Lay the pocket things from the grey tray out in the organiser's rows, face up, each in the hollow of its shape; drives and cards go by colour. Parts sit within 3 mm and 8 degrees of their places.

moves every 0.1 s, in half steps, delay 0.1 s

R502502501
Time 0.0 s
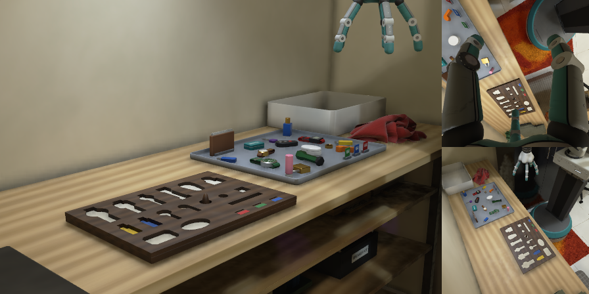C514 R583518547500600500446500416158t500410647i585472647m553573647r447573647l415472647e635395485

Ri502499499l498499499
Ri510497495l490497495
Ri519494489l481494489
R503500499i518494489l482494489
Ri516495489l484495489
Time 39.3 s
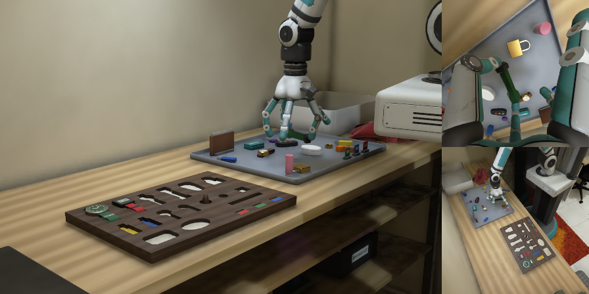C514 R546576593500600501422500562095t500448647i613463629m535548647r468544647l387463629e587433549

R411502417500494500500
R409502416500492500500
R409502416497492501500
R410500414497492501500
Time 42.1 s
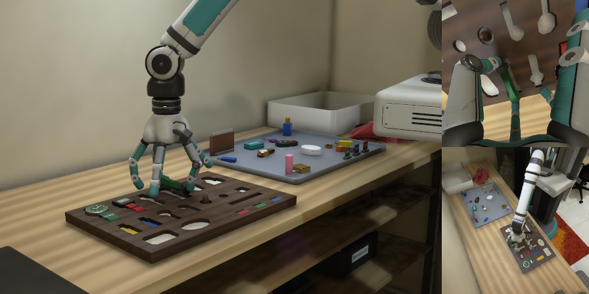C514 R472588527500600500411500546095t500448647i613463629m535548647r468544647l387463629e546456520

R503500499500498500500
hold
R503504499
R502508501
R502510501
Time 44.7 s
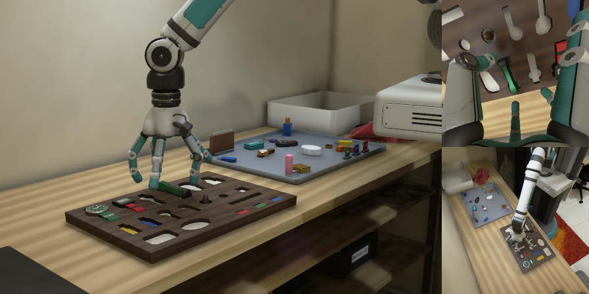C514 R472583526500600500411500545105t500440647i613463629m536550647r465549647l387463629e548454520

Rm499499500
R502500501
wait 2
Rt500496501m503503501r497503501
Rt500487502m508511502r492511502
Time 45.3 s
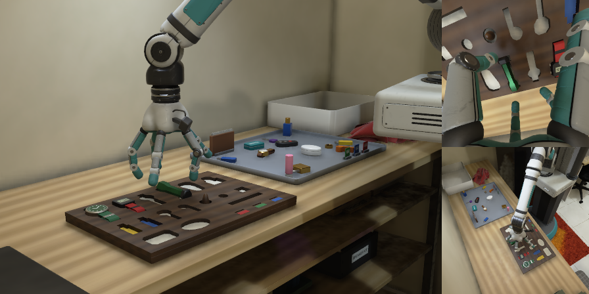C514 R472582526500600500411500545104t500440647i613463629m535549647r465549647l387463629e549453520

Rt500477501m511516502r486519501
Rt500475499m515520499r486520499
Rt500486498r490514497
Rt500491498
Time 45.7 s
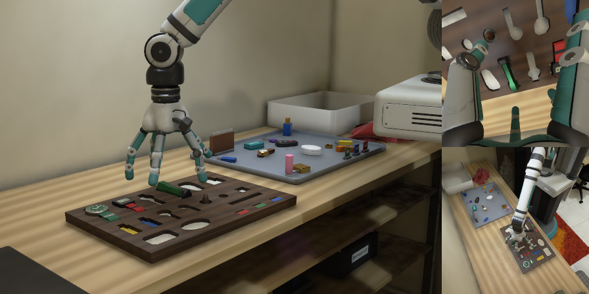C514 R472582526500600500411500545153t500414648i613463629m549567648r450569648l387463629e549453520

Rm502503499
Rt500498499
R504498501t500505500m499499500r501498500
R505492504t500509500m497496500r503495500
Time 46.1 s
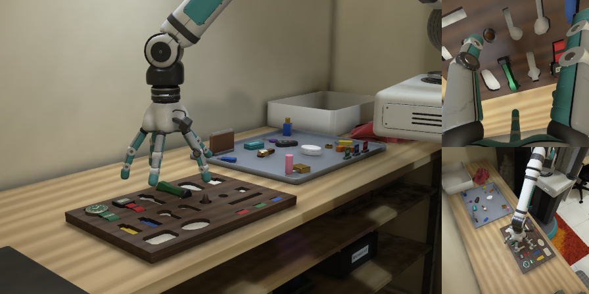C514 R472582526500600500411500545158t500410647i613463629m553572647r448573646l387463629e548453520

R506486506500502500500t500511500m495494500r505493500
R516484516500510500500t500511500m494492500r506492500
R526486525500516500500t500508500m494492499r506492500
R536488537500522500500t500506500m494492499r506491500
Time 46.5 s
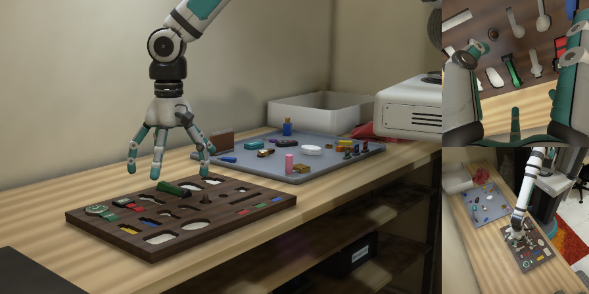C514 R474579529500600500413500549141t500423647i613463629m547564647r454564647l387463629e550451520

R545490548500526500500t500504500m494492500r506491500
R551490556500530500500t500505500m494492500r507491500
R556492560500534500500t500506500m494491500r507491500
R558494561500536500500t500507500m493491500r507491500
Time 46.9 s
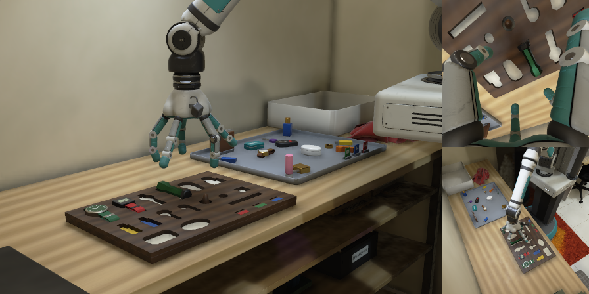C514 R484577539500600500425500566120t500430647i613463629m539554647r461553647l387463629e556446525

R558494561500536500500t500507500m493491500r507490500
R560496561502536501500t500508500m493491500r507490500
R560498563502536501500t500508500m493490500r507490500
R558496563500536500500t500508500m493490500r507490498
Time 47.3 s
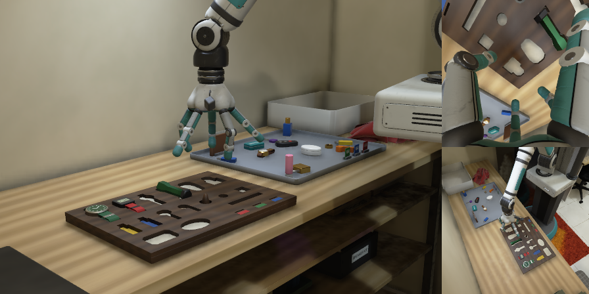C514 R496576552499600500445499584096t500439647i613463629m531544647r469542647l387463629e563441530

R558496563500534500500t500508500m493490496r507490494
R560498561500534500500t500509500m493490491r507491490
R560500561501536498500t500510499m493491488r506491488
R560500563501536498500t500511497m494492490r506492492
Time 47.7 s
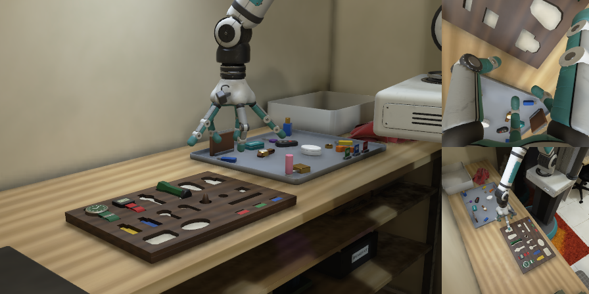C514 R509575565499600500469500595068t500449647i613463629m522531641r478530639l387463629e569438536

R558500563500536500500t500511493m494492494r506492496
R560500561500536500500t500511490m494491497r506492498
R560500563500536500500t500511489r504495499
R560500563501536498500t500510492r502497499
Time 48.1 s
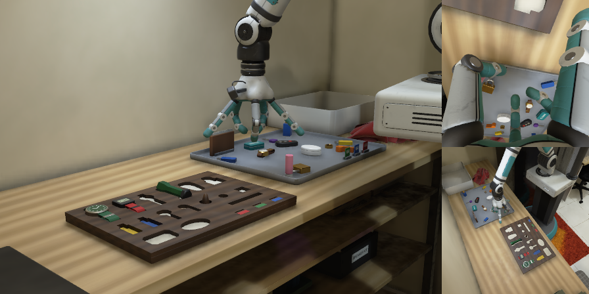C514 R521575579500600499496500600043t500464638i613463629m515521633r485520633l387463629e575436541

R558502563503534499500t500509496
R558502561502534501500t500507499
R558502561500536500500
R560504563500536500500t500497500i499500501m498497498r503496498l501500501
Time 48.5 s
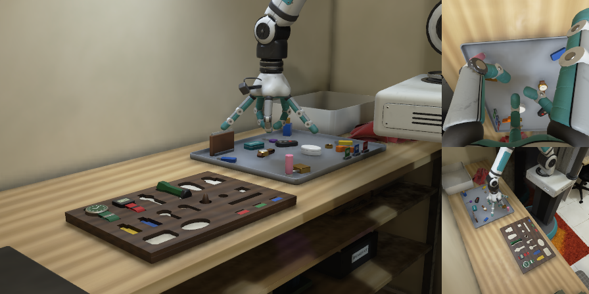C514 R533575592499600500523500597032t500474633i613463629m513519632r486519632l387463629e581435547

R560506563501536498500t500502500i500500499m500500501r501499500l500500499
R558508561501536498500t500504498i499500500m499498499r501498499l501500500
R558510561502536501500t500509496i497501503m498497498r502498498l503501503
R558510561502534501500t500502500i504499496m500501500r499501501l496499496
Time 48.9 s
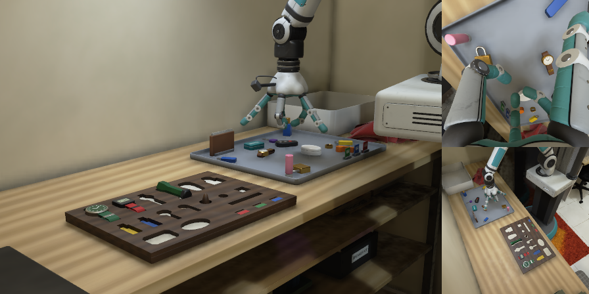C514 R544576604500600499545500589029t500476633i610464631m513518632r488517632l390464631e585436553

R558510561500534500500i504499496m501502501l496499496
R558512561501536498500
R558516561501536498500i504499496l496499496
R556518560502534501500i502499498l498499498
